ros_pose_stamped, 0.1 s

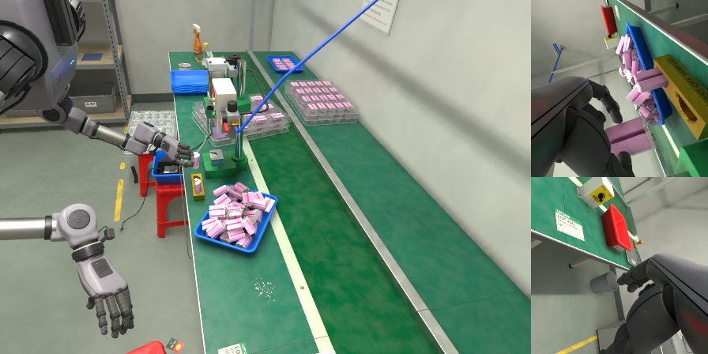R 189 -480 172, -19 -41 -89, 77 -62 12, 96, tips 15 -12 123, 26 105 124, 5 106 125, -16 106 122, -40 102 103. L 394 189 123, 93 5 -36, -10 99 -12, 22, tips 15 -20 109, 23 -70 110, 5 -44 63, -12 -42 56, -28 -40 52. Base. Camera 408 -933 912, 19 76 -61, 98 -18 8
right_pose: {position: {x: 0.1893, y: -0.4802, z: 0.1720}, orientation: {x: 0.884, y: 0.408, z: -0.175, w: 0.149}}
right_gripper: {position: 0.0960}
right_thumb: {thumb_x: 0.0150, thumb_y: -0.0121, thumb_z: 0.1231}
right_index: {index_x: 0.0259, index_y: 0.1054, index_z: 0.1244}
right_middle: {middle_x: 0.0050, middle_y: 0.1063, middle_z: 0.1253}
right_ring: {ring_x: -0.0161, ring_y: 0.1062, ring_z: 0.1217}
right_little: {little_x: -0.0397, little_y: 0.1020, little_z: 0.1032}
left_pose: {position: {x: 0.3938, y: 0.1889, z: 0.1232}, orientation: {x: -0.074, y: 0.821, z: -0.020, w: 0.565}}
left_gripper: {position: 0.0222}
left_thumb: {thumb_x: 0.0146, thumb_y: -0.0201, thumb_z: 0.1089}
left_index: {index_x: 0.0230, index_y: -0.0702, index_z: 0.1100}
left_middle: {middle_x: 0.0050, middle_y: -0.0443, middle_z: 0.0632}
left_ring: {ring_x: -0.0117, ring_y: -0.0420, ring_z: 0.0562}
left_little: {little_x: -0.0276, little_y: -0.0395, little_z: 0.0515}
base: {forward: 0.0000, left: 0.0000, turn_left: 0.000}

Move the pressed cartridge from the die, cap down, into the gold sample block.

right_pose: {position: {x: 0.1894, y: -0.4794, z: 0.1717}, orientation: {x: 0.884, y: 0.408, z: -0.175, w: 0.148}}
left_pose: {position: {x: 0.3930, y: 0.1734, z: 0.0999}, orientation: {x: -0.072, y: 0.822, z: -0.022, w: 0.565}}
left_gripper: {position: 0.0068}
left_thumb: {thumb_x: 0.0167, thumb_y: -0.0341, thumb_z: 0.1045}
left_index: {index_x: 0.0220, index_y: -0.0564, index_z: 0.1038}
left_middle: {middle_x: 0.0050, middle_y: -0.0444, middle_z: 0.0630}
left_ring: {ring_x: -0.0116, ring_y: -0.0421, ring_z: 0.0560}
left_little: {little_x: -0.0272, little_y: -0.0388, little_z: 0.0521}
base: {forward: -0.0001, left: 0.0000, turn_left: 0.000}
